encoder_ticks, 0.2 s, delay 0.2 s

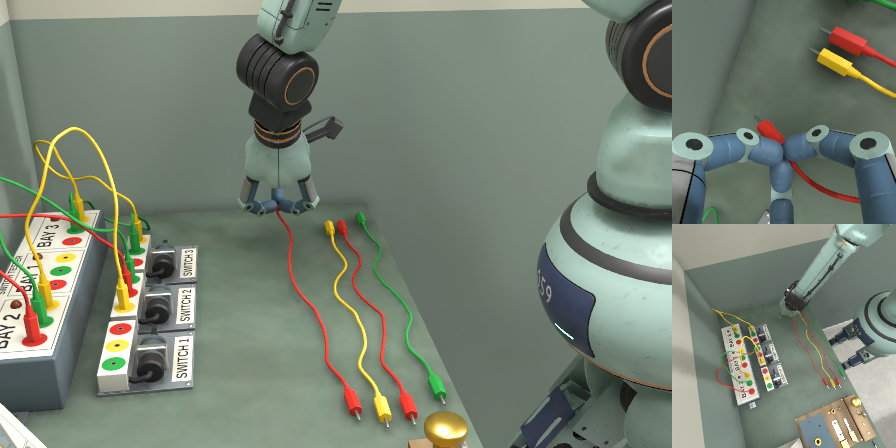R joints 18 32 118 -60 27 -48, 382 -243 48, -1 -44 -90, 6 89 -44, 3, tips 0 -10 129, 9 3 132, -9 3 132. Torso joints 273. Base. Camera 455 749 483, -14 -90 -42, -99 15 0
2249,2416,3394,1366,2352,1499,3,0,-10,129,9,3,132,-9,3,132,273,0,0,2048

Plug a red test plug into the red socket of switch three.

2312,2416,3204,1897,2428,1005,0,0,-8,130,0,0,127,1,0,127,273,0,0,2048
